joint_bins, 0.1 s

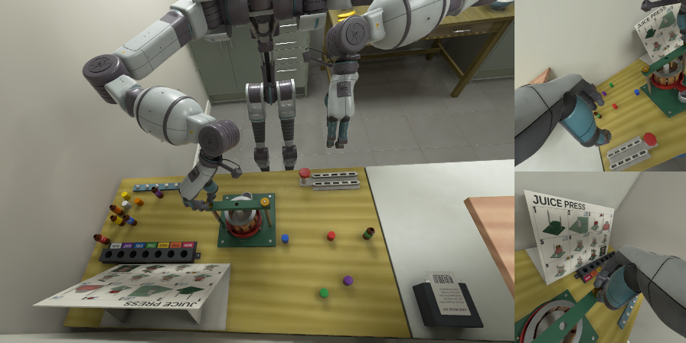R joints 95 38 -95 99 57 -105 122, 714 -200 243, 1 0 -100, 45 -89 0, 4, tips 14 46 151, 32 66 152, 10 74 154. L joints 114 64 -103 133 62 -74 74, 548 205 350, 1 0 -100, -100 1 -1, 59, tips 21 -18 153, 34 -98 155, 9 -98 155. Torso joints 571. Base. Camera 1045 53 899, -55 -11 -82, -2 99 -13

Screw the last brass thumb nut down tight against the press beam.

132 125 123 124 137 125 140 0 128 128 128 128 128 128 128 128 128 128 128 128 128 128 128 128 127 128 128 128 128 128 128 128 128 128 128 128 128 128
